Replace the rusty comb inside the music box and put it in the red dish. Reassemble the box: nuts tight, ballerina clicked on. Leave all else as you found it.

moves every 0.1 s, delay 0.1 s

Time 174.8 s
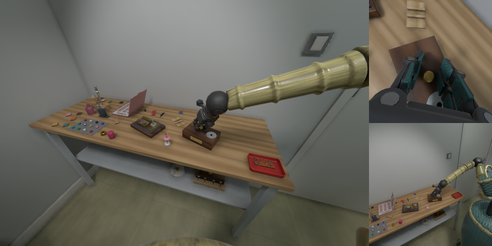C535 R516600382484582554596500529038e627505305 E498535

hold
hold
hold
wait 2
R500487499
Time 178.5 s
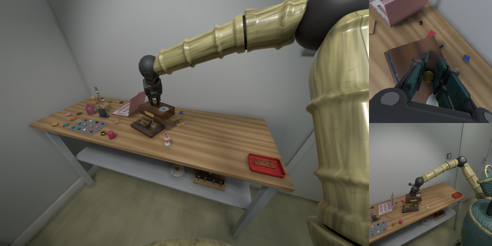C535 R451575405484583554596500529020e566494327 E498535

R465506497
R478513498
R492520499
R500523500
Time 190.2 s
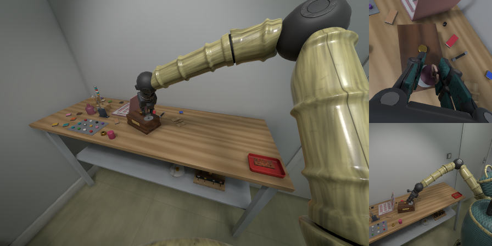C535 R441588402470581551586500551029e564500332 E498535

R500505500
R500505500
R500504499
R500504499
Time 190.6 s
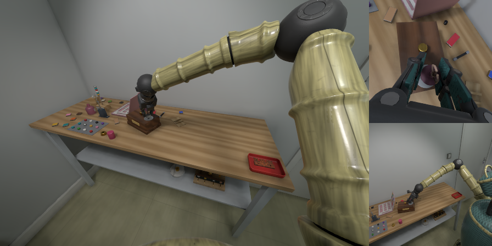C535 R441590402470581551586500551029e563501333 E498535

R501505500
R501505500
R500505500
R500506500
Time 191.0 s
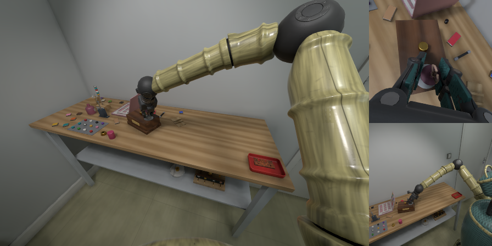C535 R441592402470581551586500551029e563501333 E498535

R500507500
R501507500
R500500500
hold
hold
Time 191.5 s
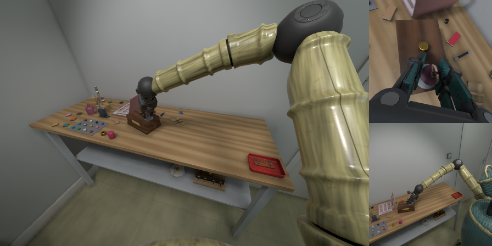C535 R441592402470581551586500551029e563501334 E498535

hold
hold
hold
R501499500
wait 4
R501499500500500500513
hold
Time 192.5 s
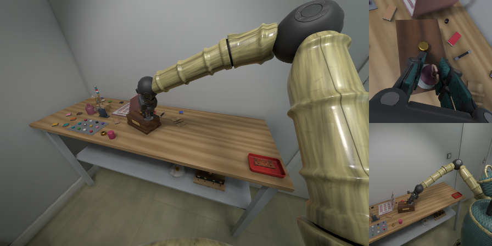C535 R441592402470581550586500551029e563501334 E498535

hold
hold
hold
hold
R503490494500500500508
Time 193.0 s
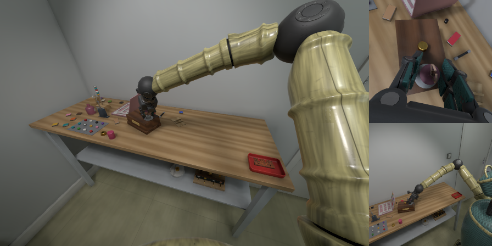C535 R441592402470581550586500551042e563501333 E498535

R506480489500500500517
R508473485
R508472485500500500510
R509468484
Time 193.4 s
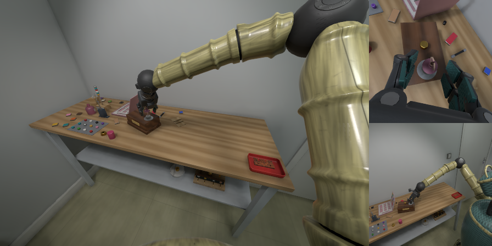C535 R444584398470581551586500551062e567497330 E498535

R510463481500500500511
R511458480
R511459481500499499506
R508466485
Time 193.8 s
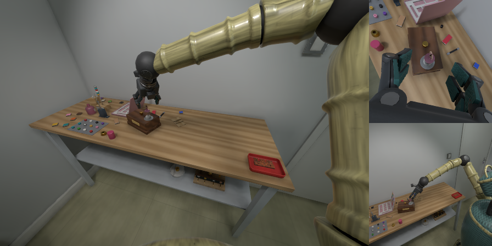C535 R448567390470581551586500551083e575491322 E498535

R506476489499500500500
R502488495
hold
hold
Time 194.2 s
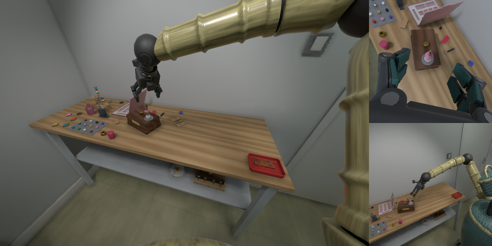C535 R450558386470581550586500551085e579488318 E498535

hold
hold
hold
R500500500
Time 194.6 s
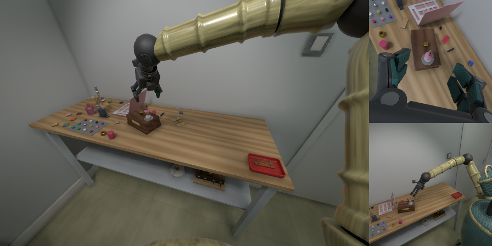C535 R450558386470581550586500551085e579488318 E498535

hold
hold
hold
hold
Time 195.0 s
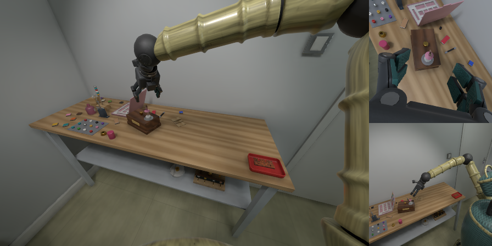C535 R450558386470581550586500551085e579488318 E498535

done
